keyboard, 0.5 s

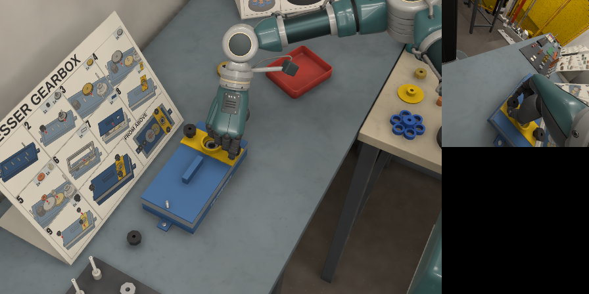R 29 965 738, -1 100 0, -22 0 -98, 12, tips 16 29 124, 15 66 125, 7 45 62, -10 43 56, -22 41 51. Base. Camera 1043, 0 79 61, 100 0 0

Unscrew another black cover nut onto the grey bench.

> r1 s1 q55 x12
